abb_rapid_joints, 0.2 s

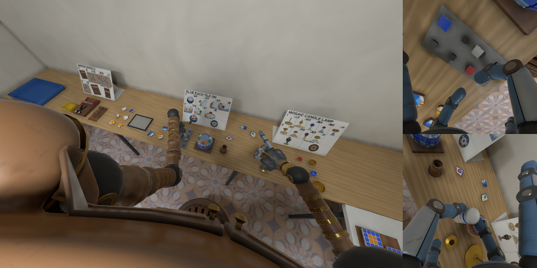R joints -74 -46 52 126 30 -45 97, 569 -228 255, 65 37 -67, 50 -87 0, 26, tips 0 -22 178, 127 0 173, 0 23 179, -116 0 177. L joints -18 15 42 82 -10 -94 59, 613 385 65, 0 0 -100, -12 -99 0, 30, tips 0 25 163, 146 0 158, 0 -25 163, -144 0 160. Torso joints 609. Base. Head 18 57. Camera 101 20 1040, 51 17 -84, 31 -95 0
T_ROB_R: MoveAbsJ [-74.4,-46.5,52.3,125.9,29.8,-44.6,96.7], vmax, fine, tool0;
T_ROB_R: g_MoveTo 25.9;
T_ROB_R: Set_thumb [0.0,-22.3,178.2];
T_ROB_R: Set_index [126.7,-0.1,172.6];
T_ROB_R: Set_middle [-0.2,23.2,178.6];
T_ROB_R: Set_ring [-115.6,-0.1,176.9];
T_ROB_L: MoveAbsJ [-17.5,15.4,42.2,82.1,-10.0,-93.5,58.7], vmax, fine, tool0;
T_ROB_L: g_MoveTo 29.9;
T_ROB_L: Set_thumb [0.0,24.5,163.1];
T_ROB_L: Set_index [145.9,0.1,157.7];
T_ROB_L: Set_middle [-0.1,-24.9,162.7];
T_ROB_L: Set_ring [-143.6,0.0,159.7];
Set_torso [609.4];
Set_base [0.0,0.0,0.0];
Set_head [17.9,57.3];

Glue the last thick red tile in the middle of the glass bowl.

T_ROB_R: g_MoveTo 11.4;
T_ROB_R: Set_thumb [0.0,-12.3,173.4];
T_ROB_R: Set_index [130.0,-0.1,170.2];
T_ROB_R: Set_middle [-0.2,9.3,171.6];
T_ROB_R: Set_ring [-115.5,-0.1,176.9];
T_ROB_L: MoveAbsJ [-17.3,15.5,42.1,79.6,-10.1,-91.1,59.1], vmax, fine, tool0;
T_ROB_L: g_MoveTo 30.0;
T_ROB_L: Set_thumb [0.0,25.4,163.1];
T_ROB_L: Set_index [146.0,0.1,157.9];
T_ROB_L: Set_middle [-0.1,-24.5,162.7];
T_ROB_L: Set_ring [-146.5,0.0,156.9];
Set_head [17.8,57.3];
